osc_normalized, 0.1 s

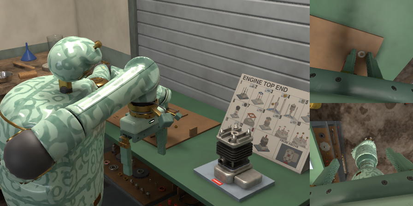R 399 -231 346, 0 0 -100, -44 -90 0, 110. L 260 474 21, 0 0 -100, -51 -86 0, 24. Base. Camera 647 -1035 833, -24 89 -38, 97 25 -3

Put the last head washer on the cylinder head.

[0.000, 0.000, 0.000, 0.000, 0.000, 0.000, -1.00, -0.001, -0.004, 0.000, 0.000, 0.000, 0.000, 0.77, 0.000, 0.000, 0.000]
